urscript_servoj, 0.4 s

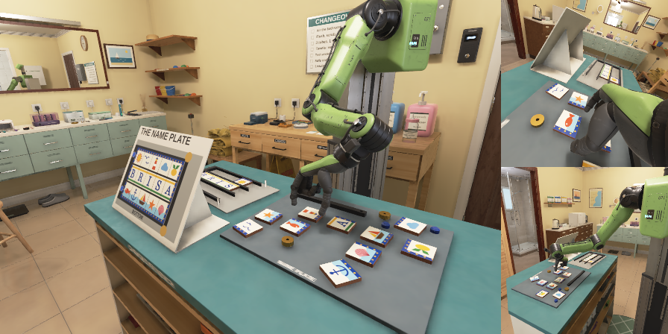R joints 8 36 81 -112 144, 358 -525 67, 13 -26 -96, -88 -48 1, 42, tips 15 8 125, 16 86 125, 7 44 74, -10 40 66. Torso joints 872. Base. Camera 878 -825 367, -91 27 -32, 30 95 -3
servoj([0.1346, 0.6220, 1.4075, -1.9555, 2.5204])
rq_move(143)
set_thumb([0.015, 0.008, 0.125])
set_index([0.016, 0.086, 0.125])
set_middle([0.007, 0.044, 0.074])
set_ring([-0.010, 0.040, 0.066])
set_torso([0.872])
set_base([0.000, 0.000, 0.0000])

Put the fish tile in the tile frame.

servoj([0.1435, 0.6225, 1.3619, -1.9139, 2.5182])
rq_move(145)
set_index([0.015, 0.086, 0.125])
set_base([0.000, 0.000, -0.0001])
